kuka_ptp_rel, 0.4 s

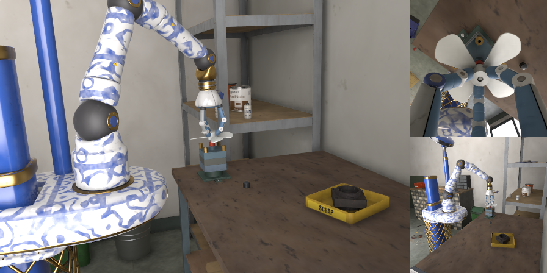R joints -54 22 -23 105 9 53 102, 423 251 163, 3 -1 -100, 26 -97 2, 19, tips 0 -16 145, 17 10 146, -15 9 146. Torso joints 514. Base. Camera 117 -959 420, 22 95 -21, 97 -24 -5

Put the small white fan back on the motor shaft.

PTP_REL {A1 0.34, A2 1.03, A3 0.31, A4 0.59, A5 0.54, A6 -1.55, A7 -0.43}
GRIP(4.6)
